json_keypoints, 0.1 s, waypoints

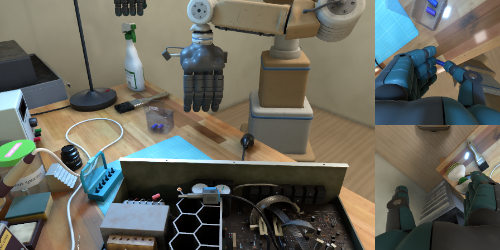R 615 63 313, 0 0 -100, 0 100 0, 156, tips 0 -96 181, 43 93 184, 14 93 184, -14 93 184, -43 93 184. L 315 453 77, 4 8 -100, 24 -97 -7, 17, tips 0 29 180, 43 -13 184, 14 -13 184, -14 -13 184, -43 -13 184. Camera 217 1244 449, 15 -86 -49, -99 -15 -4
{"right": {"points": [614.9, 63.3, 433.4, 614.6, -25.1, 313.6, 614.8, 151.3, 313.2], "thumb": [0.0, -95.8, 180.6], "index": [42.7, 92.9, 183.7], "middle": [14.2, 92.9, 183.7], "ring": [-14.2, 92.9, 183.7], "little": [-42.7, 92.9, 183.7]}, "left": {"points": [309.8, 443.2, 196.2, 319.4, 435.5, 75.4, 310.5, 471.2, 78.0], "thumb": [0.0, 29.5, 180.2], "index": [42.7, -13.2, 184.0], "middle": [14.2, -13.3, 184.0], "ring": [-14.2, -13.2, 184.0], "little": [-42.7, -13.2, 184.0]}}

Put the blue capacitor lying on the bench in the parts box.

{"right": {"points": [614.5, 63.2, 433.5, 614.3, -25.1, 313.6, 614.4, 151.3, 313.4]}, "left": {"points": [336.7, 450.2, 204.7, 353.1, 449.9, 85.3, 338.2, 467.3, 85.4], "thumb": [0.0, 24.0, 178.8], "index": [42.7, -11.3, 183.3], "middle": [14.2, -11.3, 183.3], "ring": [-14.2, -11.3, 183.3], "little": [-42.7, -11.3, 183.3]}}
